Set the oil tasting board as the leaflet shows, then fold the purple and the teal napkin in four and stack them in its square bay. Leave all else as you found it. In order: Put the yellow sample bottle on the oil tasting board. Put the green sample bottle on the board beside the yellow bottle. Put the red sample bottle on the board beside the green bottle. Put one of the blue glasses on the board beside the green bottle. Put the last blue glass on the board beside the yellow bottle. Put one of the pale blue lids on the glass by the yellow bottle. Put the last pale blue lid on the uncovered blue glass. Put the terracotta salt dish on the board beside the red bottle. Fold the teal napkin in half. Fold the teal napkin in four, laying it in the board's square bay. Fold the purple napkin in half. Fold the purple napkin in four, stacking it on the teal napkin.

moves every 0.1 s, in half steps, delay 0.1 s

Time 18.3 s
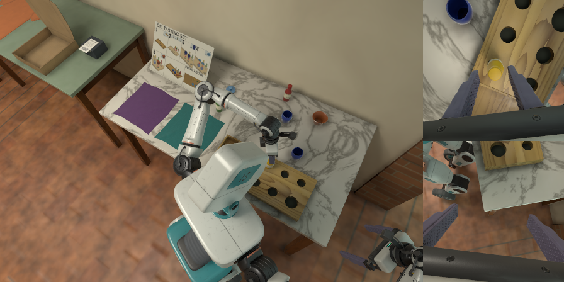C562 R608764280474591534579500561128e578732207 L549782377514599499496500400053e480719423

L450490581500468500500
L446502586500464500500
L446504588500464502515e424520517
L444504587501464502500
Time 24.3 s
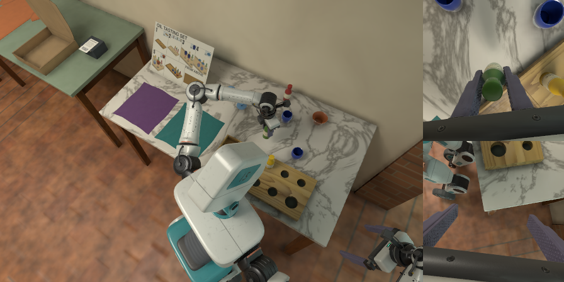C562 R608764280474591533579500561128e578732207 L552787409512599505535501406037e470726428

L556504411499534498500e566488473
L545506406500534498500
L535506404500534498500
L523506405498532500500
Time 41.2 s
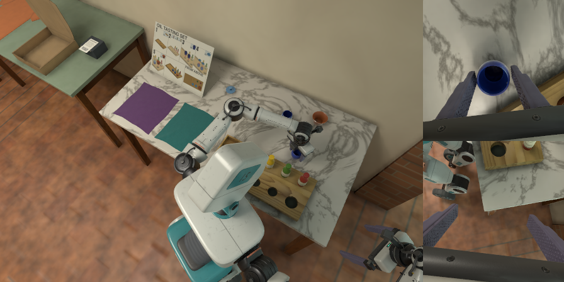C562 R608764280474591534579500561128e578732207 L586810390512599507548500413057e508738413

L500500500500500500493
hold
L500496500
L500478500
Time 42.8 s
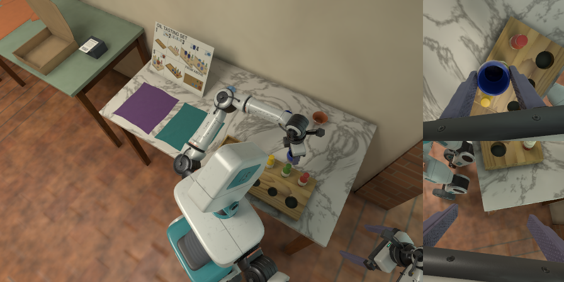C562 R608764280474591534579500561128e578732207 L568770366515599501503500400057e500719410

L439528420500532502500
L447552430498532501500
L457574440498532501500
L466584455498530501500e515530506
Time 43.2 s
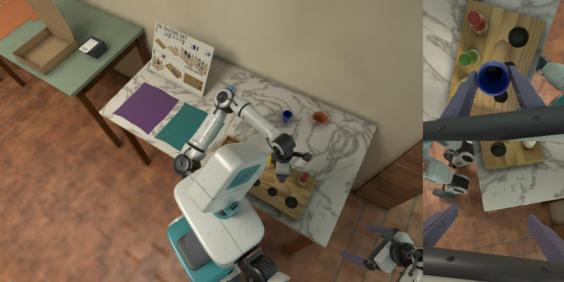C562 R608764280474591534579500561128e578732207 L556778350514599497478501402057e501720411

L473582465500528500500
L483566477500520500500
L491546487498510501500
L495522495
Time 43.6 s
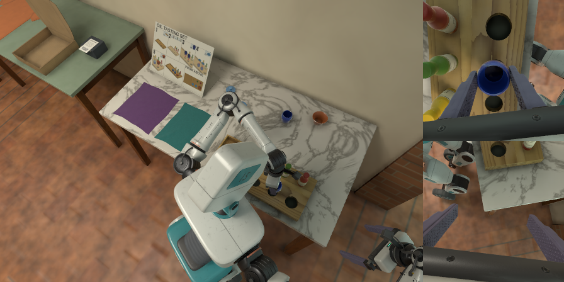C562 R608764280474591534579500561128e578732207 L550794343513599495461500408057e504726412

L498504500500500500500
L500500500
hold
hold
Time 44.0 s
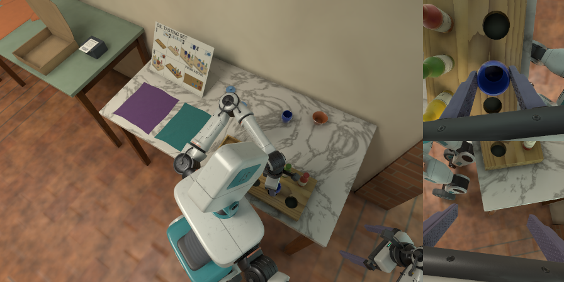C562 R608764280474591534579500561128e578732207 L550796343513599494460500408057e505728412

L500510500
L498520500500502500500
L498524500
L500522500
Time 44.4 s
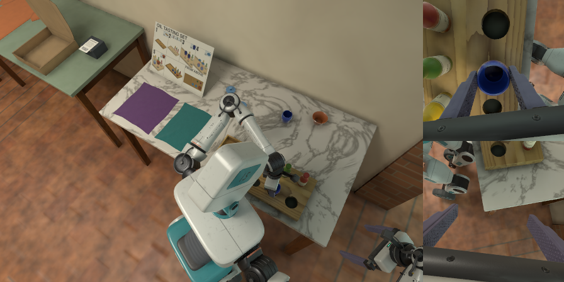C562 R608764280474591534579500561128e578732207 L550799342512599494459500409057e505729412

L500524500
L500524500
L500524500
L500520500
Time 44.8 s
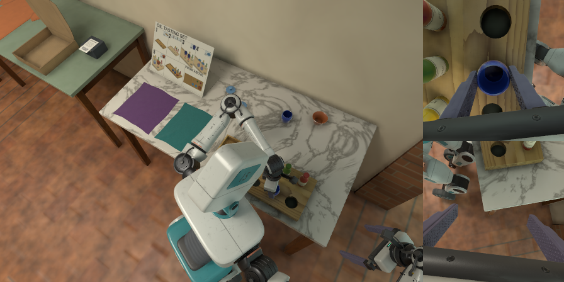C562 R608764280474591534579500561128e578732207 L550805343512599494460500409057e506732412

L500512500
hold
hold
L500502500500500500516
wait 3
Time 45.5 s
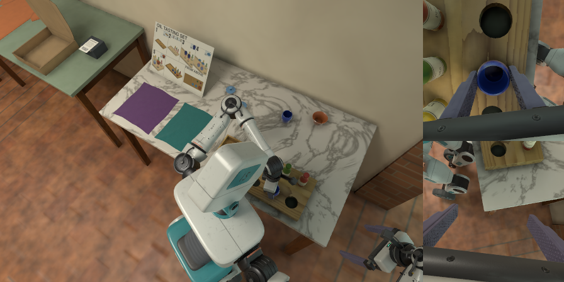C562 R608764280474591534579500561128e578732207 L550807343513599494459500409057e506733413

hold
hold
L500488500
L500464500
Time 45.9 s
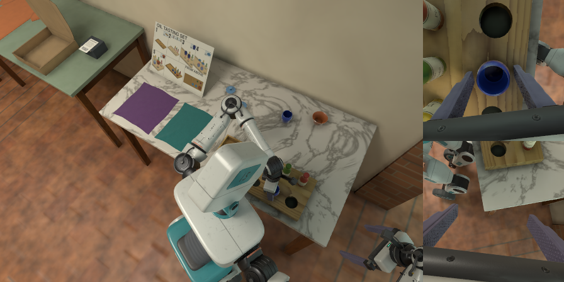C562 R608764280474591534579500561128e578732207 L550807343513599494459500409073e507733413

L501440504500498500500
L503422513500496498500
L508414529500492498509
L514414546500488498500e462464513
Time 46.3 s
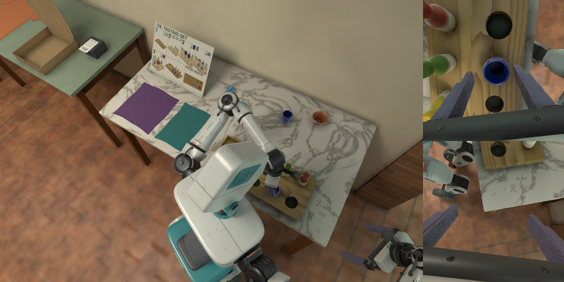C562 R608764280474591534579500561128e578732207 L550792345514599495462500408073e504728413

L520420562499484496500e457470516
L522424571499482494500
L525434578501482496500
L527448587501482496500
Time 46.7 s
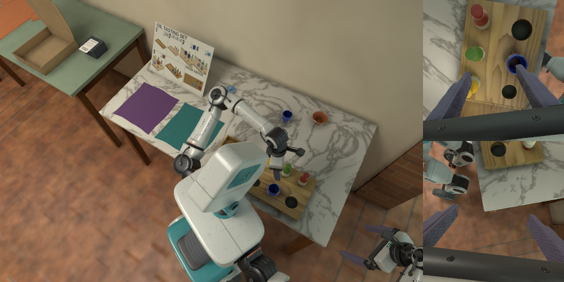C562 R608764280474591534579500561128e578732207 L555774359518598496473501404082e495721416

L529464593501482494500
L530480600501480494500
L531492602501480494500
L533498603501482494500
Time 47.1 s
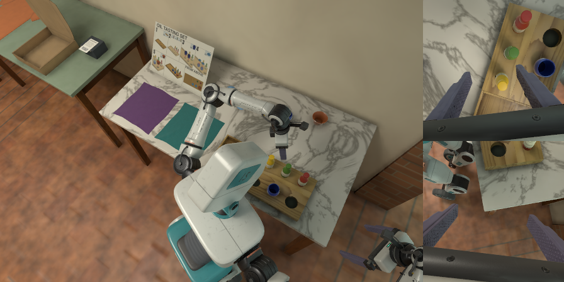C562 R608764280474591534579500561128e578732207 L561767380522598499488501401082e488722421

L531502602501482494500
L531504602501482494500
L531510602501482494500
L532518600501482494500e494512507
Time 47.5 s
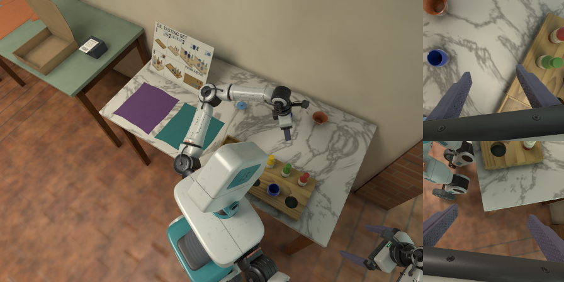C562 R608764280474591534579500561128e578732207 L568768403525597502502502400082e484726424

L530530598499480494500
L529538595499480494500
L526550590501480494500
L526560582501480494500
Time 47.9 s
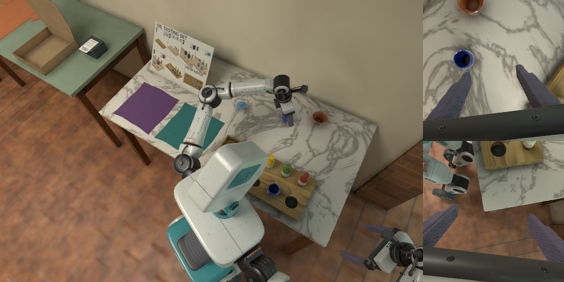C562 R608764280474591534579500561128e578732207 L575775425528596505517501401082e483730426

L523568575501482494500
L521572569501482494500
L518566554501484494500
L513552538501488494500
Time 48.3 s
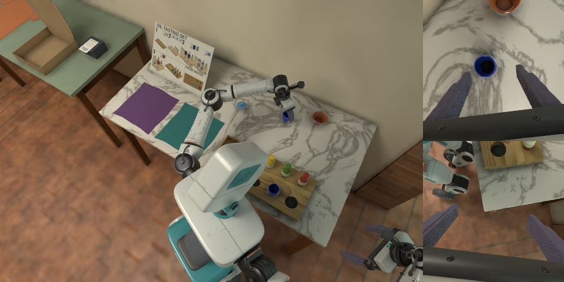C562 R608764280474591534579500561128e578732207 L580791441531595510530500405082e485738428

L509532523
L502512509
L500500500
hold
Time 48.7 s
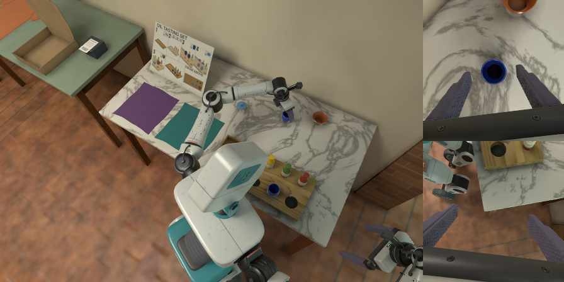C562 R608764280474591534579500561128e578732207 L581797445532594511534500406082e485742428

L500500500500498500500
L500500500
hold
L500508500500500500493
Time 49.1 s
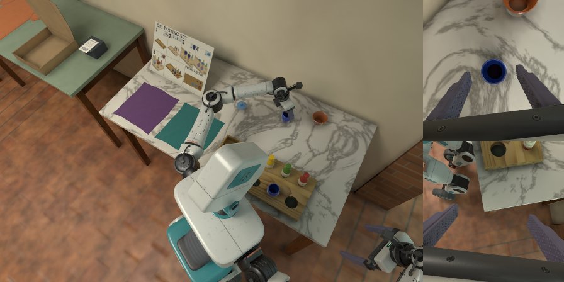C562 R608764280474591534579500561128e578732207 L581797446532594512535500406082e485742428

L502524500
L503538503
L505544503
L507542504
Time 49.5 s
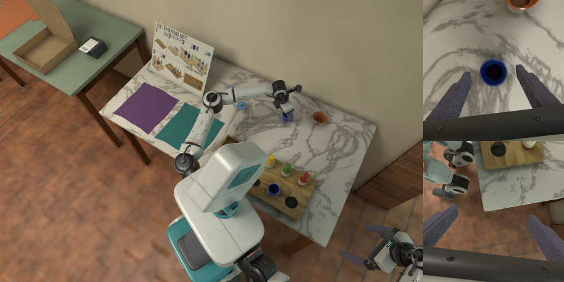C562 R608764280474591534579500561128e578732207 L581803446532594512535500406079e485744428

L508536502500502500496
L508524502
L504512501
L500502500
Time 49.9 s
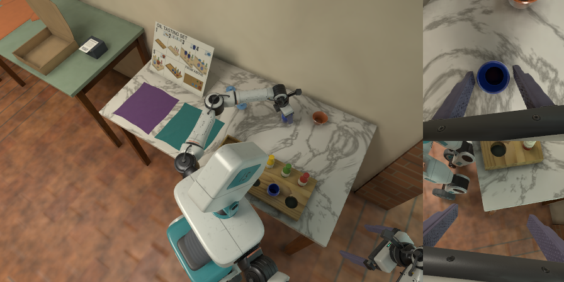C562 R608764280474591534579500561128e578732207 L583810446532594511534500406071e487747428

hold
L500498502500498500493
hold
L500500500502500500493
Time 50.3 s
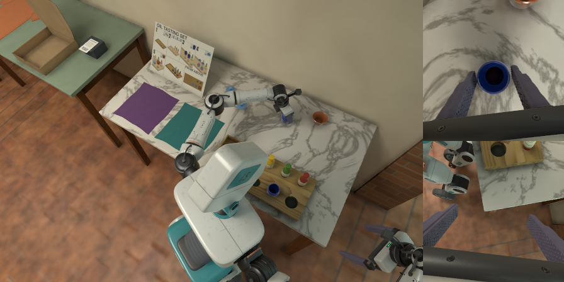C562 R608764280474591534579500561128e578732207 L583809446532594511535500406064e487747428

hold
L500500500500500500493
hold
hold
hold
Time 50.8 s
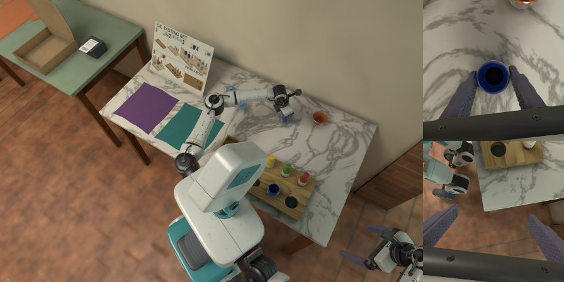C562 R608764280474591534579500561128e578732207 L583809446532594512535500406057e487747428

L500488498
L500468498
L495450497500504500500
L487442495500508500500
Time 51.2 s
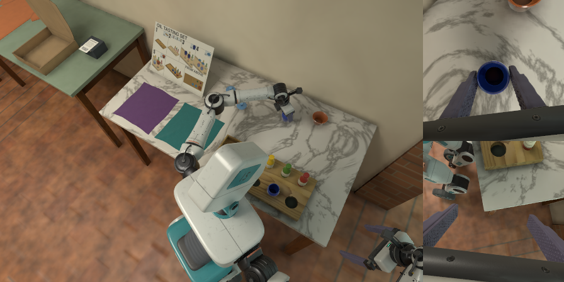C562 R608764280474591534579500561128e578732207 L583805446532594512534500406057e487746428

L473438492500516500500e470472507
L455440483500526500500e452474513
L443448472498532500500e439482516
L440458459498534501500
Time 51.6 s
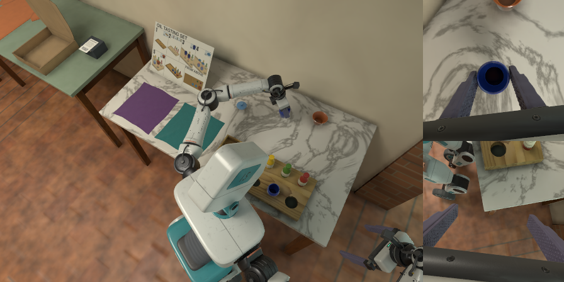C562 R608764280474591534579500561128e578732207 L575792443534594507519501402057e480740430

L441472447500536502500
L440486432500536502500
L438492423500536502500
L438494423498536500500
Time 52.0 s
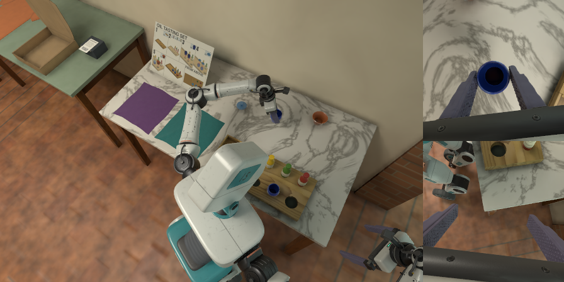C562 R608764280474591534579500561128e578732207 L562786430534594498492501400057e467739433

L439494422498536501500
L439496422498536501500
L441496422500536502500
L439496422500536502500
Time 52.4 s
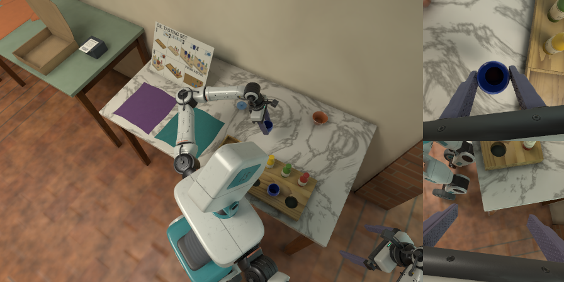C562 R608764280474591534579500561128e578732207 L548785413533594489466501406057e456741434

L441498420498536501500e470496497
L447498421498536501500e474496498
L455502423498536501500
L463506423500538502500
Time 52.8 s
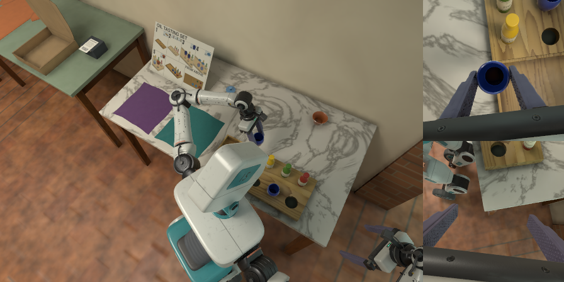C562 R608764280474591534579500561128e578732207 L536784396528594481441501419057e449741433

L473510424500536502500
L481514424498536501500
L491516426498536500500
L496518429498534500500
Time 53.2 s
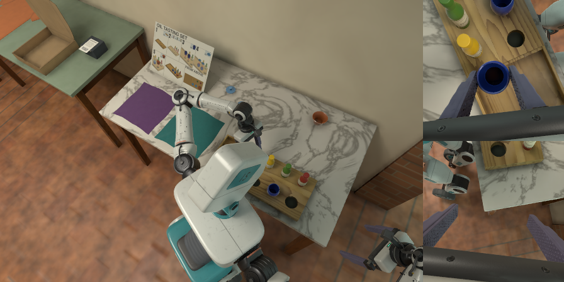C562 R608764280474591534579500561128e578732207 L530787379521594473421500439057e452741434

L500518440500528500500
L501514455500522500500
L502508474498514500500
L500502490
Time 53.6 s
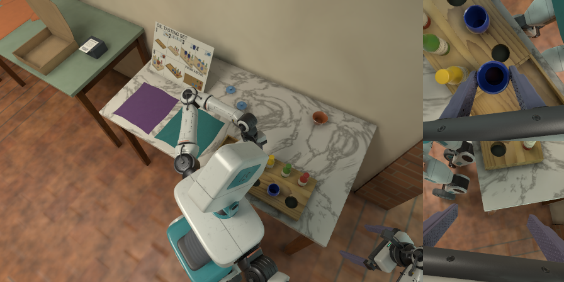C562 R608764280474591533579500561128e578732207 L530790367515594470410500456057e462741434

hold
hold
hold
L501506486500506500500
L503512470500514500500e530494495
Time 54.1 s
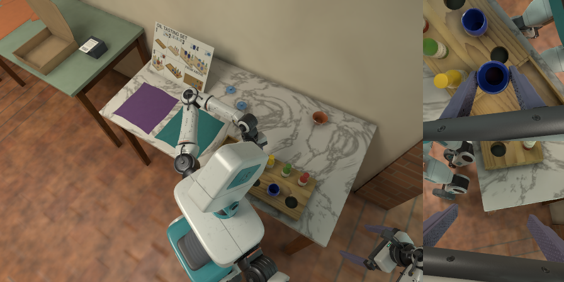C562 R608764280474591534579500561128e578732207 L530790367515594469410500457057e462741434

L502516455502522500500e543492494
L503520451500524498500e550498489
L503526462500518500500e539502493
L502526476500512500500e523506497
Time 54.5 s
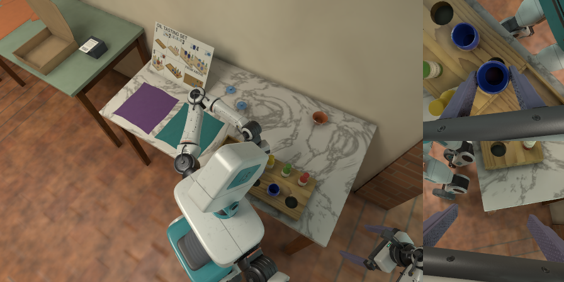C562 R608764280474591534579500561128e578732207 L531794358510594468404500470057e471741432

L501526488
L499528496498502500500
L500528498
L500526500500500500500
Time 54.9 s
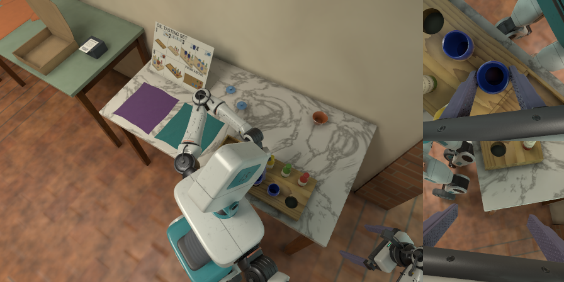C562 R608764280474591534579500561128e578732207 L531800354508594467403500476057e475743432

L500526500
L500524500
L500514500
hold
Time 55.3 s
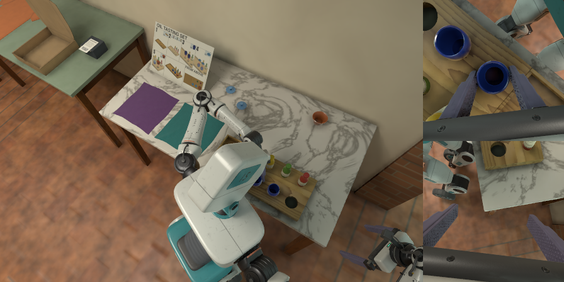C562 R608764280474591534579500561128e578732207 L531806354508594467403500476058e475746432

hold
L500504502500500500515
hold
hold
hold
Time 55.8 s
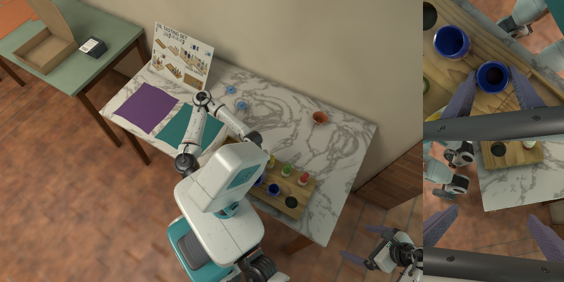C562 R608764280474591534579500561128e578732207 L531807354508594467403500476064e475746432

hold
hold
L500486500
L500464500
L500442508502498500500
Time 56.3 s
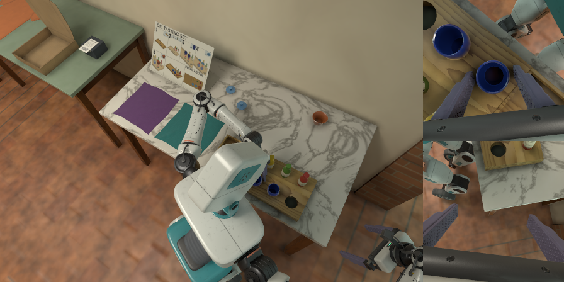C562 R608764280474591534579500561128e578732207 L531806355508594467403500476072e475746432

L500428518501492502500
L499428539501482502493
L496436567501468504500
L495448587501460506500e435482505
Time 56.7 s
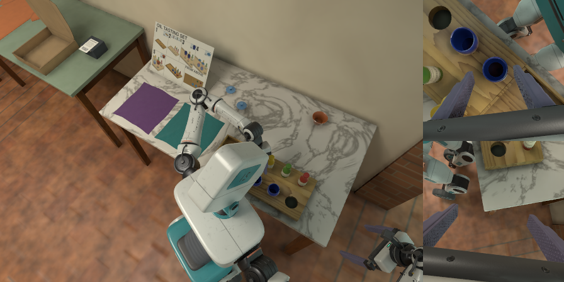C562 R608764280474591534579500561128e578732207 L531791359510594468405500469072e471740432

L498458596502458507500
L497468600504456507500
L496480604504456507493
L495490606504456507500
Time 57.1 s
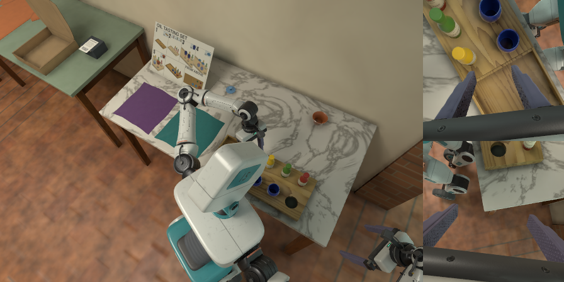C562 R608764280474591534579500561128e578732207 L530781380515595473420496440065e457738433

L495496606505456505493
L495500606505456505500
L495502608504456507500
L495502608504456507500e482500498
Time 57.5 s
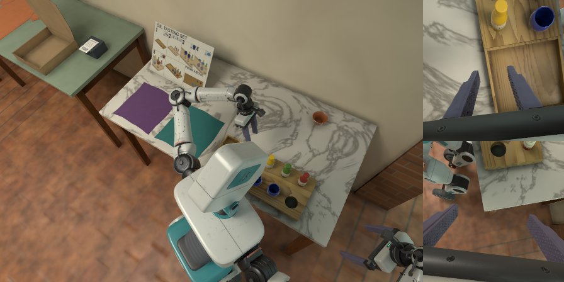C562 R608764280474591534579500561128e578732207 L529780404518596481445494417051e448740433

L495502606504456507500e488496497
L495504606505456505500
L495512606505456505500
L493518605504456507500
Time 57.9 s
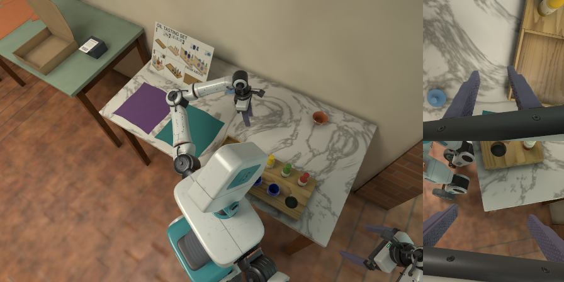C562 R608764280474591534579500561128e578732207 L528780428518598489477494403051e445741433

L494524603504454507500
L495532599505454505500
L495540598505454505500
L496546594505456505500
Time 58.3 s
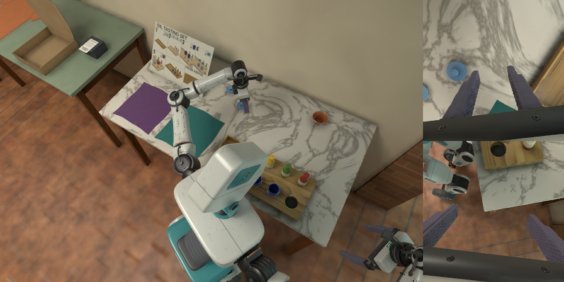C562 R608764280474591534579500561128e578732207 L526785451515599497512495401051e447742433

L495550589505458505500
L496548575505464505500e520498501
L500538553505472505500e520498501
L501522531503482503500
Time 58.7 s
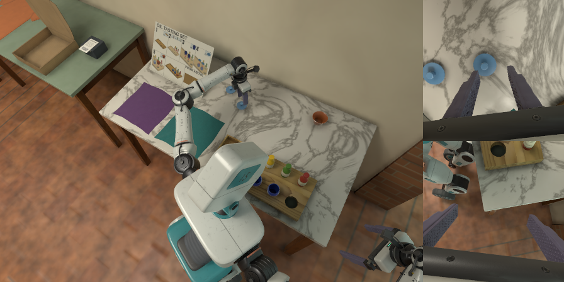C562 R608764280474591534579500561128e578732207 L524796470510599503543498410051e452743434

L501512513
hold
hold
L499514498500502498493
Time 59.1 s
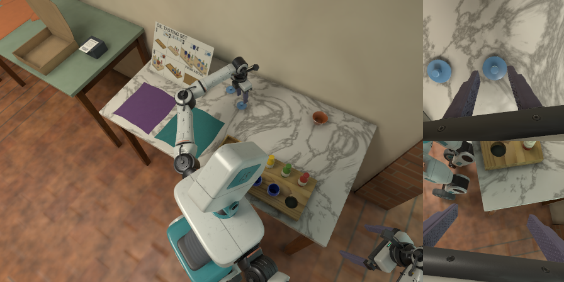C562 R608764280474591534579500561128e578732207 L524799474509599505550500413051e454744434

L499530496
L500542498500500500500
L502544500
L502538500500500500493
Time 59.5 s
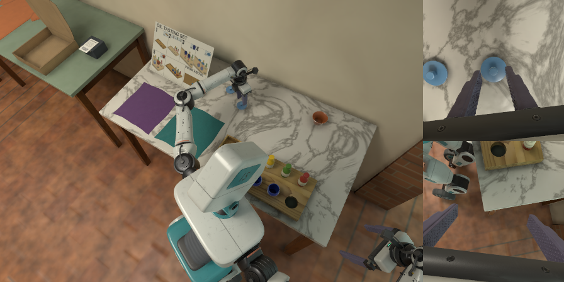C562 R608764280474591534579500561128e578732207 L524805474509599505549500413044e452746434

L502530500
L500518500500500500493
hold
hold
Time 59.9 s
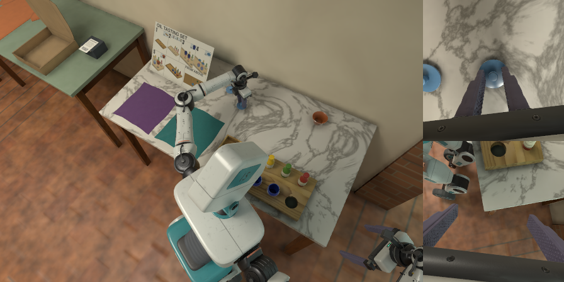C562 R608764280474591534579500561128e578732207 L524811474509599505549500413030e452748434

L500500500500500500493
hold
L500500500500500500493
hold
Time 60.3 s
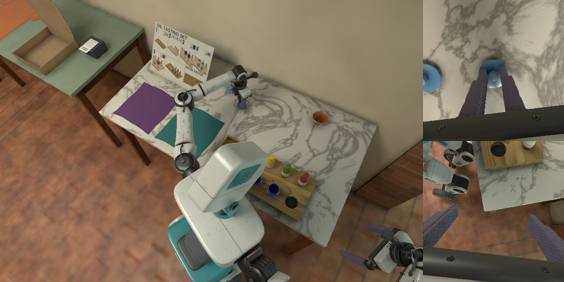C562 R608764280474591534579500561128e578732207 L524812474509599505549500413023e452748435

L500500500500500500493
hold
L500498500500500500493
hold
L500488500
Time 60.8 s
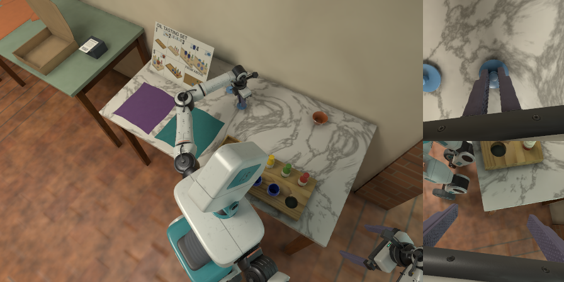C562 R608764280474591534579500561128e578732207 L524811474509599505549500413017e452748435

L500468500
L500454492500502500500
L501450478500508500500
L503458453500516500500
